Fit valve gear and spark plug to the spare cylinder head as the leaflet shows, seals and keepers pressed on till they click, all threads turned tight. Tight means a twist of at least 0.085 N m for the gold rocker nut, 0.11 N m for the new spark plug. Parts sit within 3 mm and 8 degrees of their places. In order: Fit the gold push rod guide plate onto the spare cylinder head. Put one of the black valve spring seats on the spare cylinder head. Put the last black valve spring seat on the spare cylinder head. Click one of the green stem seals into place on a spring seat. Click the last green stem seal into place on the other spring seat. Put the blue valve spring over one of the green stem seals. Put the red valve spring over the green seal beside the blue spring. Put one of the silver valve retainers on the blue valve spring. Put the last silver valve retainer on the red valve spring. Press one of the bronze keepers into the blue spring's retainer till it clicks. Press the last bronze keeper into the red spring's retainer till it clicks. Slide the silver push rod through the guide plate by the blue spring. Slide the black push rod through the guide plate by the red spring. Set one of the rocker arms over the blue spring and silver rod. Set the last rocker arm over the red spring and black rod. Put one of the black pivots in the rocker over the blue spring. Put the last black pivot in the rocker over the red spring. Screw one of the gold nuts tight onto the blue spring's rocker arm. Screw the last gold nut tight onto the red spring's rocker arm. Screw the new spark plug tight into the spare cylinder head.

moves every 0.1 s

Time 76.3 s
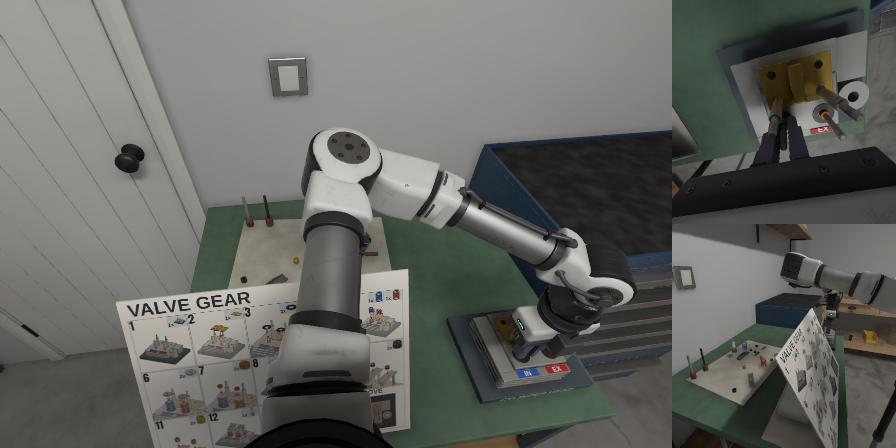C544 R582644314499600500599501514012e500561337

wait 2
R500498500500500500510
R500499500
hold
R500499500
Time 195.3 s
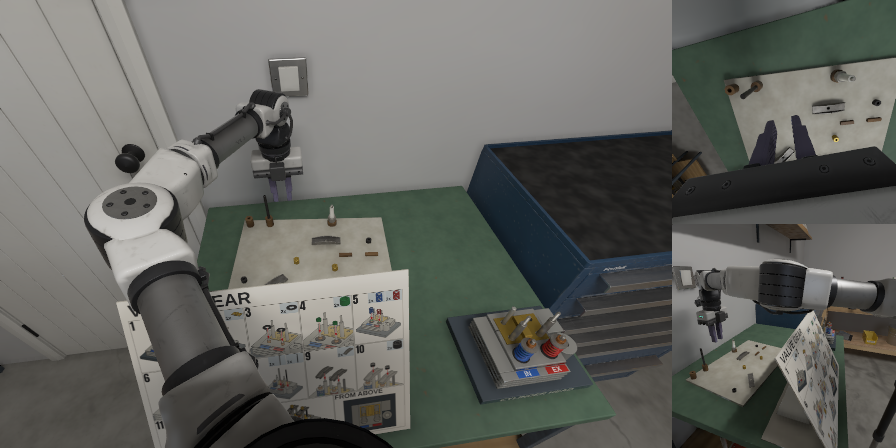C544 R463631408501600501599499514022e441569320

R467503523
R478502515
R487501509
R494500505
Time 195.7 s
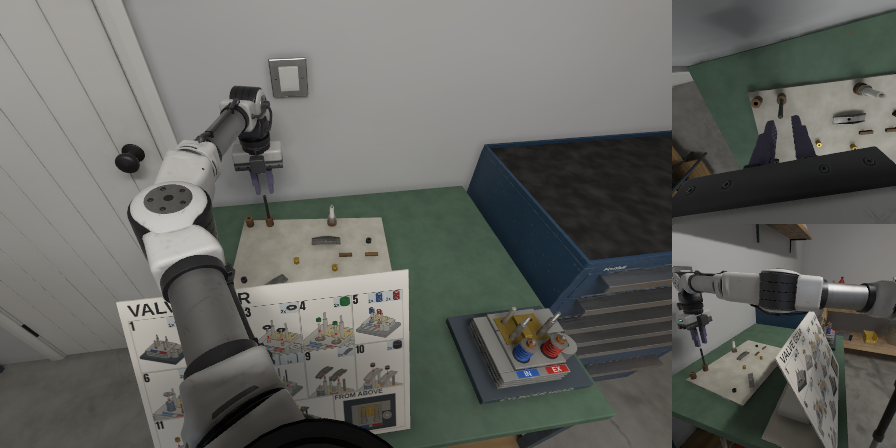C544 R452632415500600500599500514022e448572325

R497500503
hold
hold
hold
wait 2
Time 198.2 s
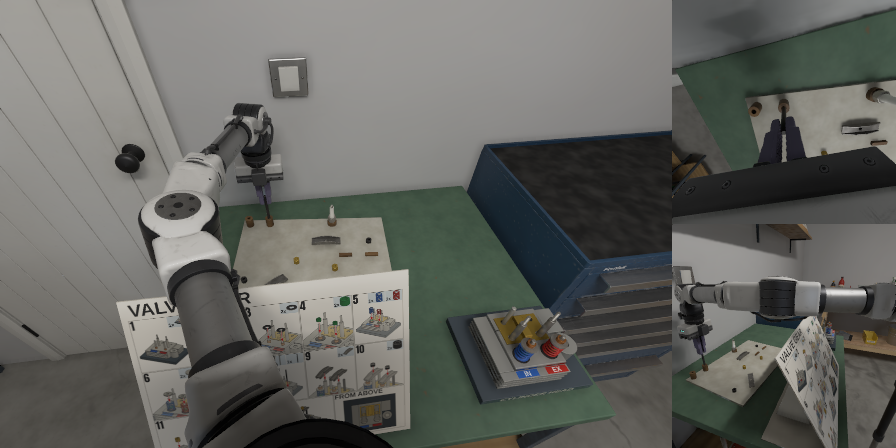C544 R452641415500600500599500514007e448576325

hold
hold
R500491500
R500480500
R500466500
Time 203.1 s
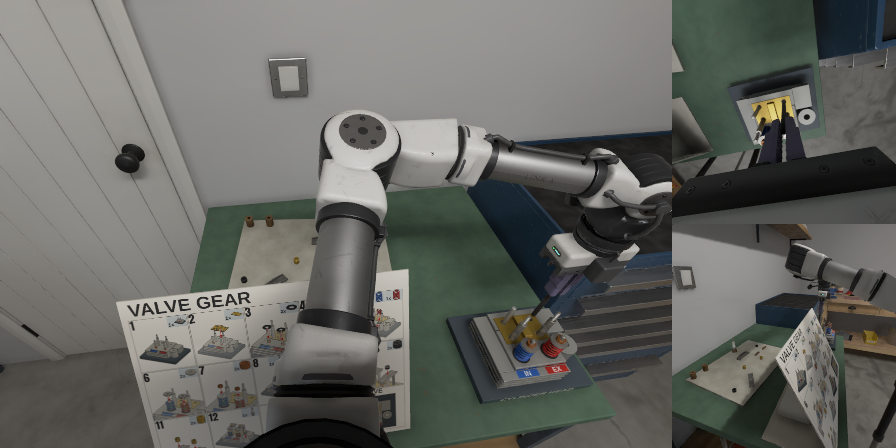C544 R594622331500600500599500514007e505555335

R500511500
R500507500
R500506500
R500505500e501499500
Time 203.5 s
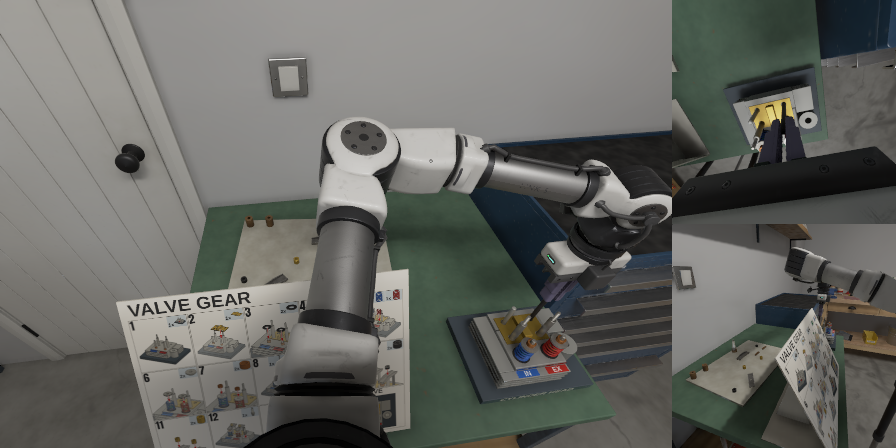C544 R594626331500600500599500514007e505557335

R500503500
hold
hold
hold
R500505499
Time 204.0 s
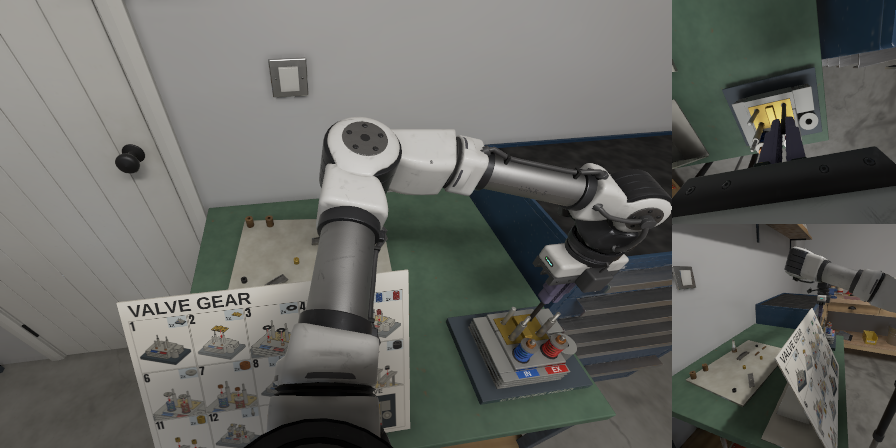C544 R594628331500600500599500514007e505557335

R500512499
R500519500
R500521500
R500519500
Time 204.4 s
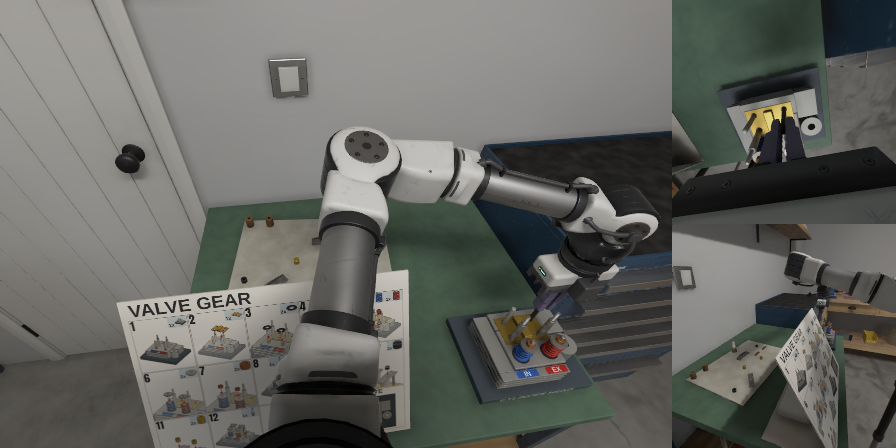C544 R594635331500600500599500514007e506561336

R500515500e501506501
R500509500e502502500
Re500500500
hold
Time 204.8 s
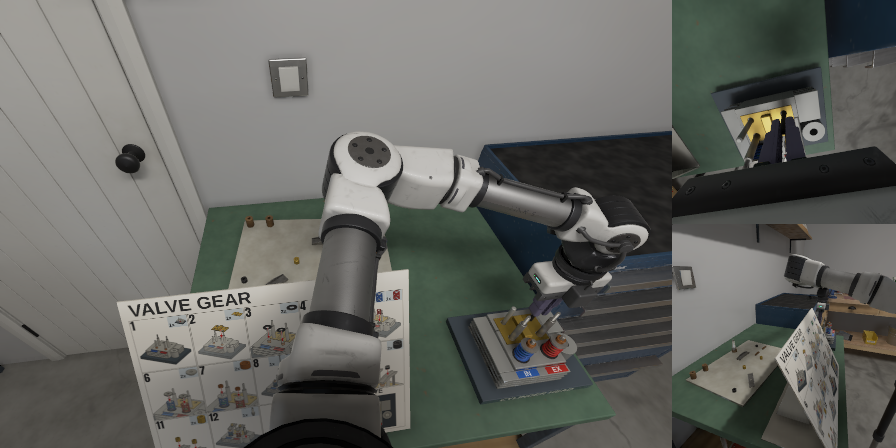C544 R594639331500600500599500514007e506562337

hold
R500502500500500500509
hold
hold
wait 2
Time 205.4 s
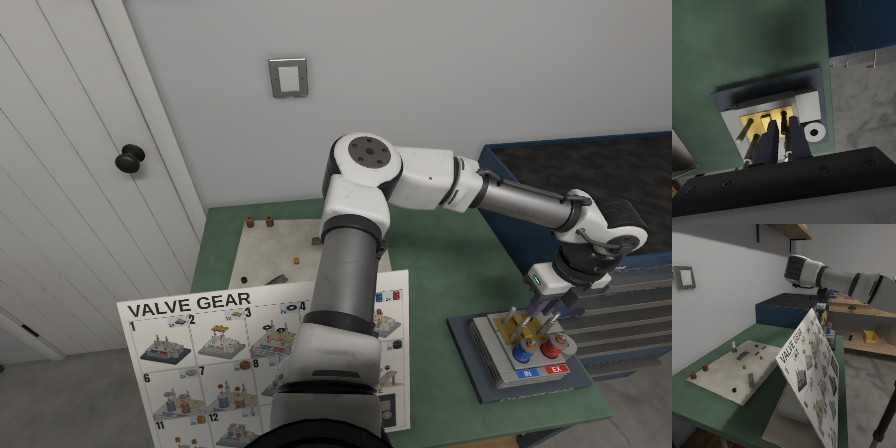C544 R594639331500600500599500514016e506562336

hold
hold
hold
R500498501
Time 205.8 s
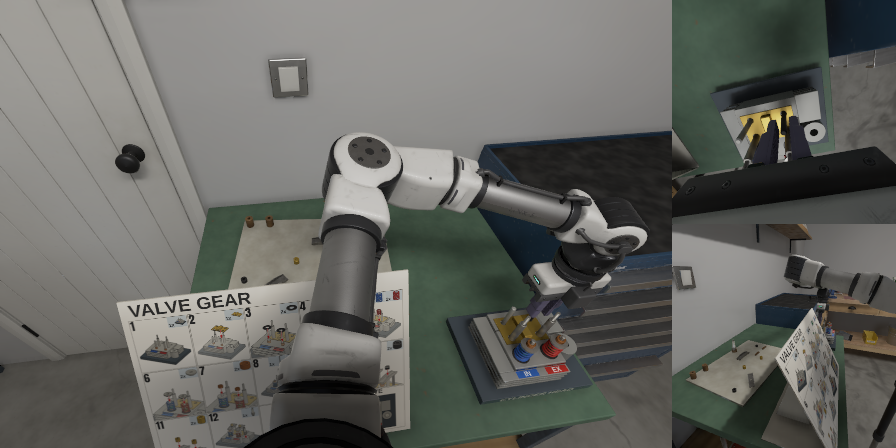C544 R594639331500600500599500514016e506562336

R500490501
R500479500
R498466501500499500500e496481496
R493459504500497500519e491477495
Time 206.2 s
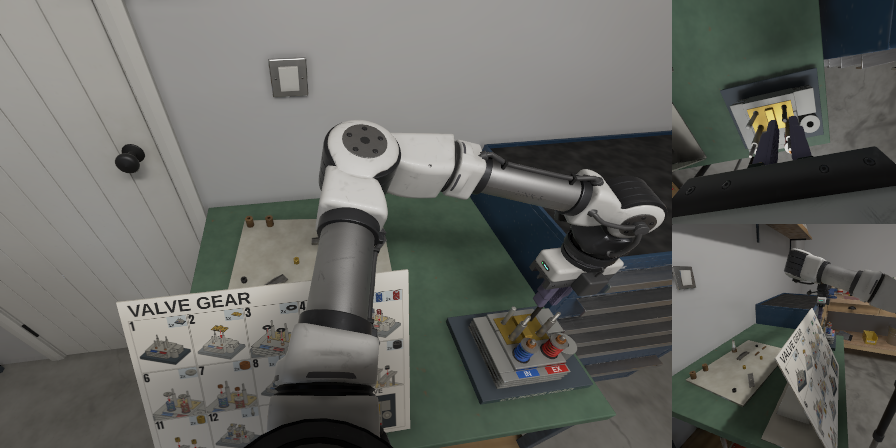C544 R594628332500600501599500515016e505558336

R479470513500491500500e477483497
R464488523499485500500e464491499
R455503529499482500500e458497499
R453510530500481500500e458501498
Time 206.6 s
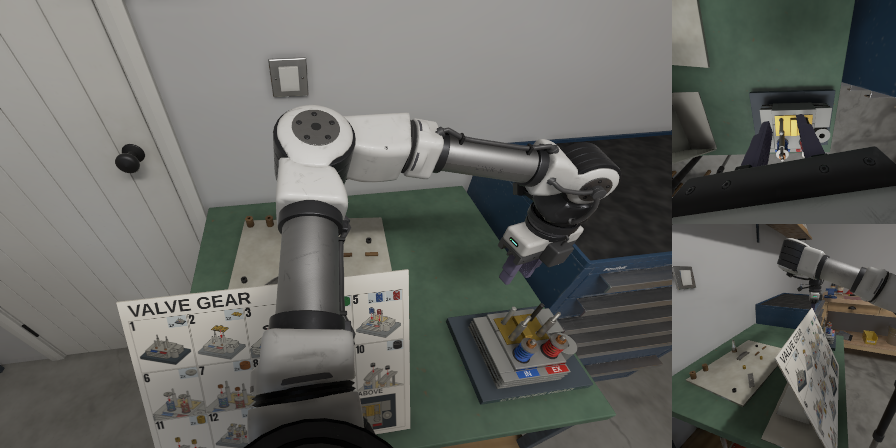C544 R578624342500600500593499536035e491553335

R454513530500481500500e460502496
R454513529500481500500
R454513529500481501500
R454512530500481501500
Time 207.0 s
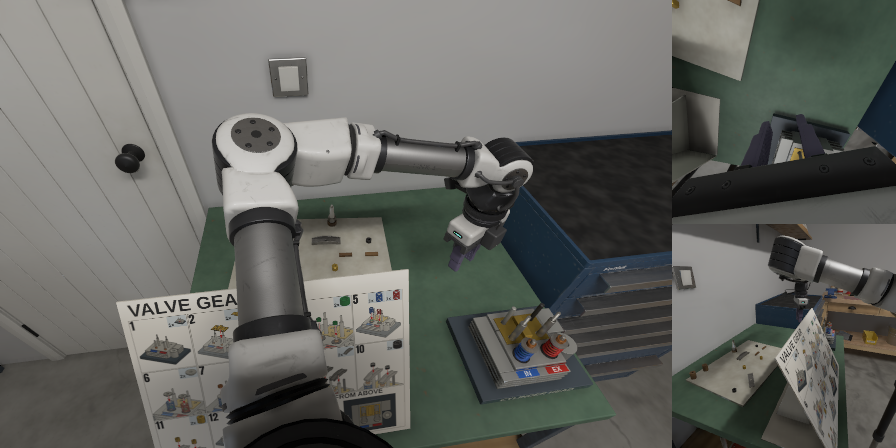C544 R559629354500600500579500561035e474554333

R454512530500481500500e468503491
R453513529500481500500e470502490
R454512529500481500500e473503490
R454512530500481500500e476505491
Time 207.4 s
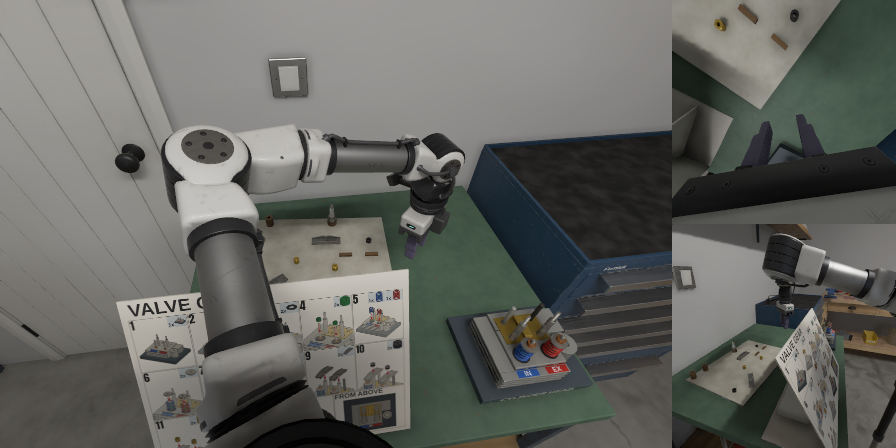C544 R539634367500600500558500581035e461556329

R454512530500481500500e477506491
R454513529500481500500e480507492
R454513529500481500500e482508492
R454512529500481500500e484509493
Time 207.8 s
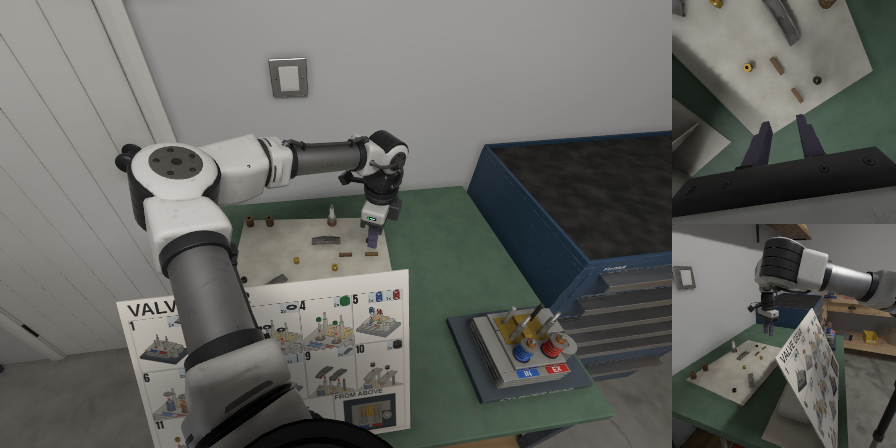C544 R519640380500600499532500595035e452559325

R454512529501481500500e486509494
R454512529501481501500e490509496
R456512528500482501500e493511498
R460510526500484500500e495510499
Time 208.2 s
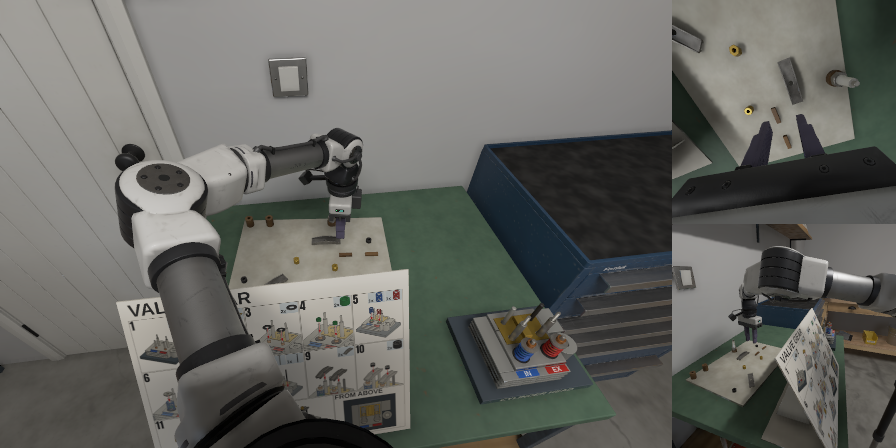C544 R499645393500600499505501600035e447564323

R471508519501488500500e497505499
R482505511501492500500e499505501
R491502506500496500500
R496501503500498500500
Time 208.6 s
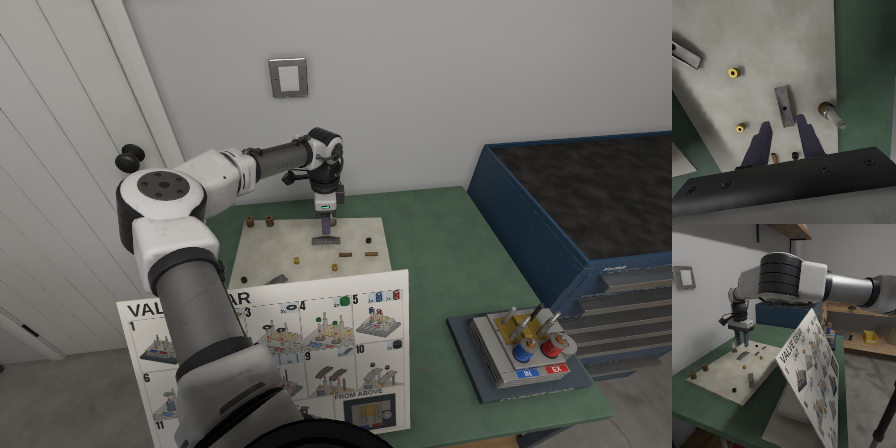C544 R492647397500600500494500600035e446566323

R499500501
hold
hold
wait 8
R500510501500501500495
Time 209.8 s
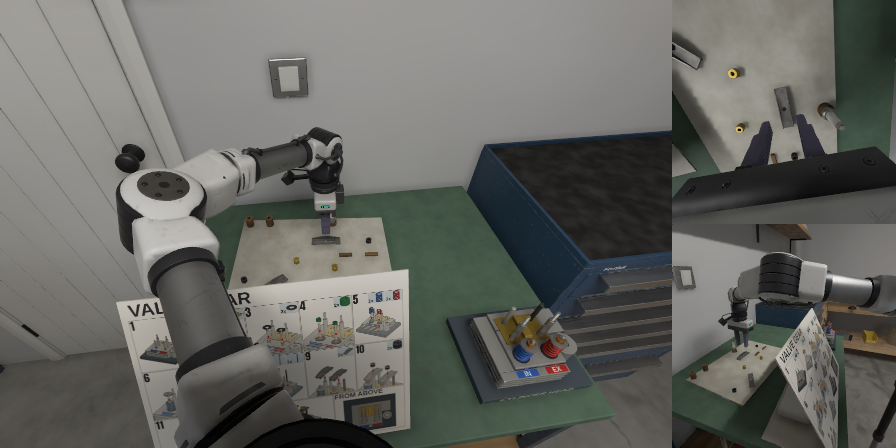C544 R492647397500600500494500600035e446566323

R500520501
R500527501500501500500
R500527501500501500500e503512503
R500523500
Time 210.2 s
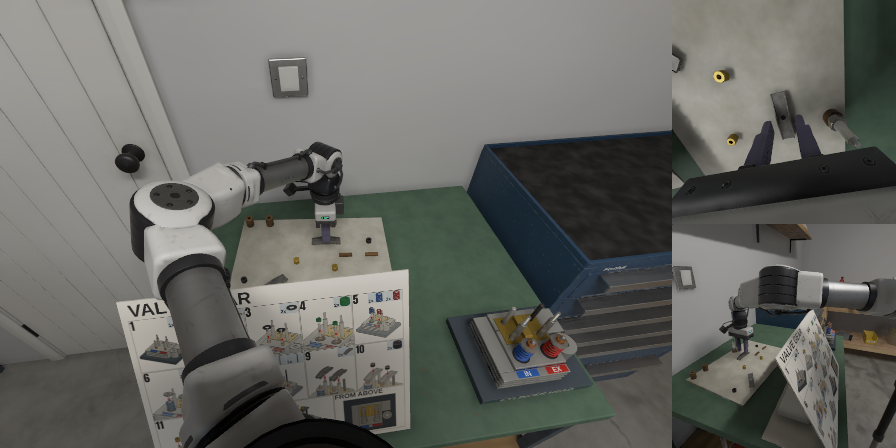C544 R492657398500600500496500600030e447572324

R500516500
R500509500
hold
hold
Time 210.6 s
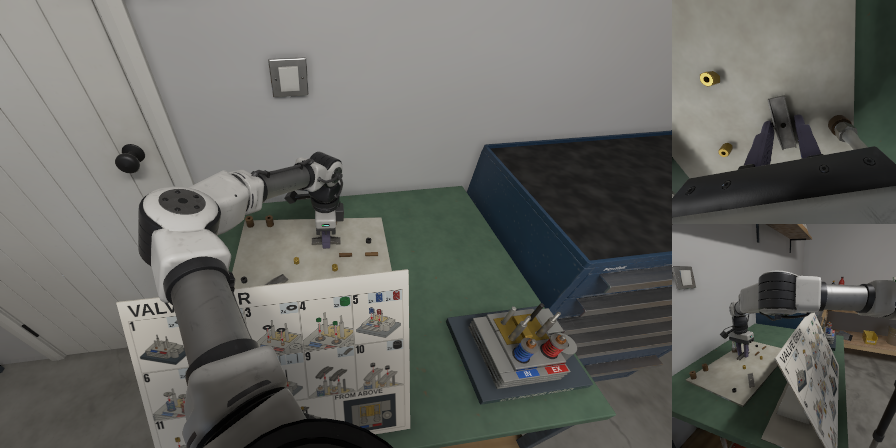C544 R492662398500600500496500600030e448574325

R500499500500500500495
hold
hold
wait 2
R500500500500500500495
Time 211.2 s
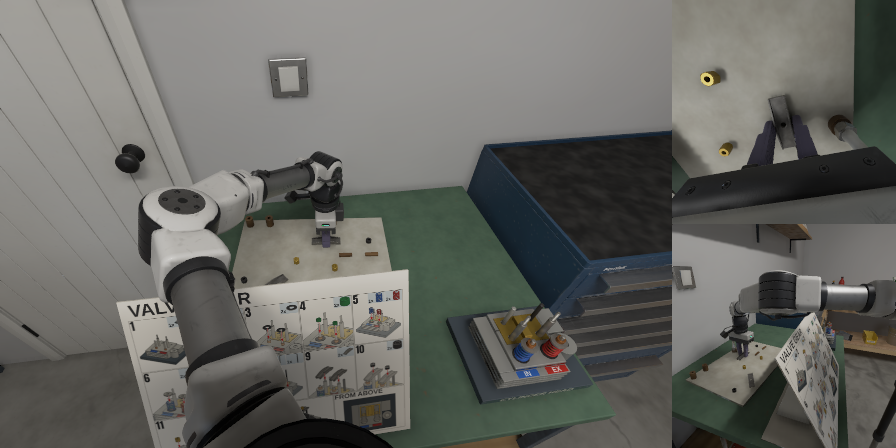C544 R492662398500600500496500600025e448574325

hold
R500500500500500500495
hold
hold
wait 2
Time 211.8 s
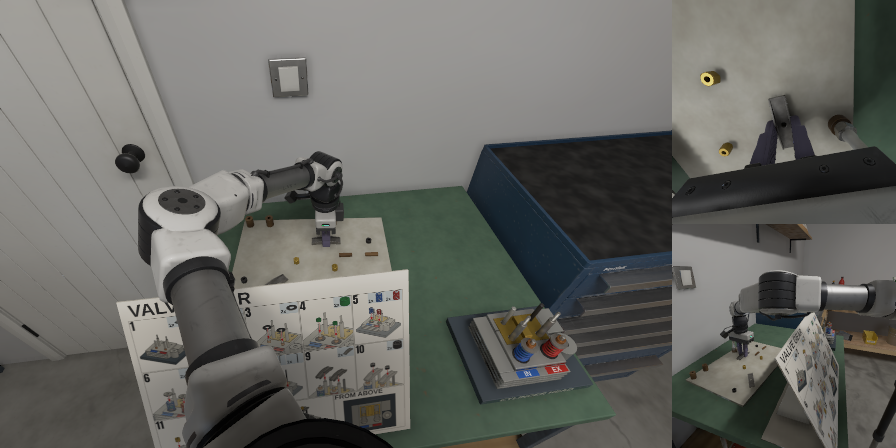C544 R492662398500600500496500600020e448574325

R500491500
R500479500
R500464499
R502455497500502500500e497475495
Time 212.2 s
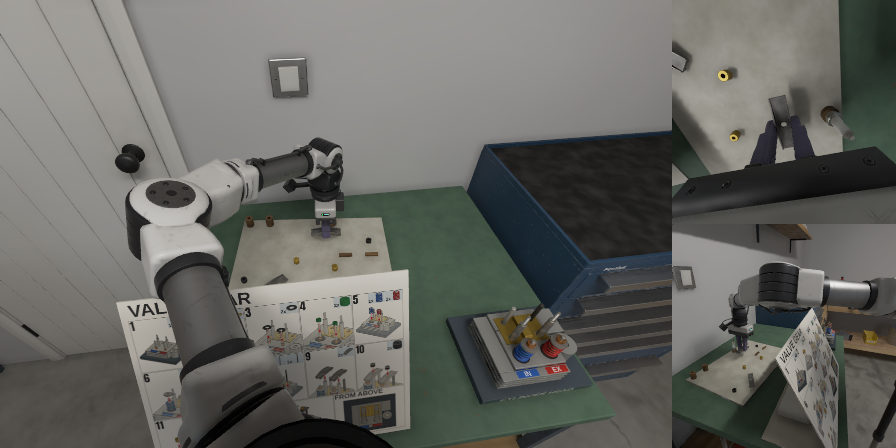C544 R492650398500600500496500600020e447570324

R513457489500506500500e498472494
R526465479500512500500e499475494
R535477471500516501500e501481496
R540486467500519500500e502487498
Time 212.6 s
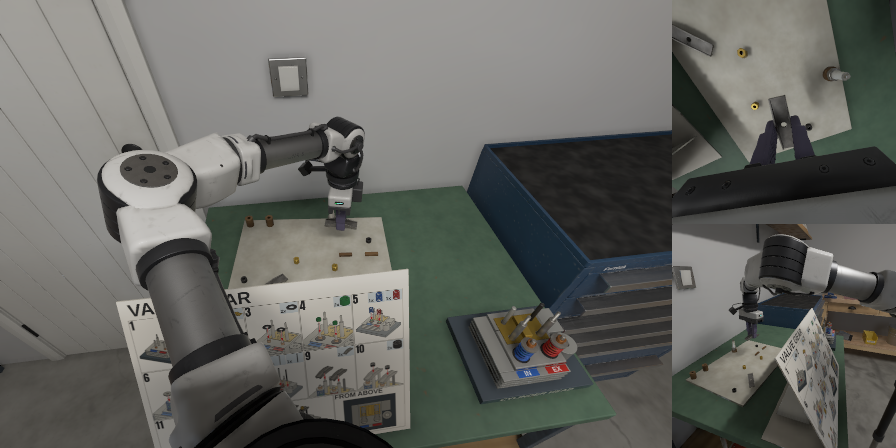C544 R504637388500600501516499599020e446559321

R542491465499520500500e505491501
R542492464499519500500e508492503
R543492464499519500500e510492504
R543492465500520499500e513493506
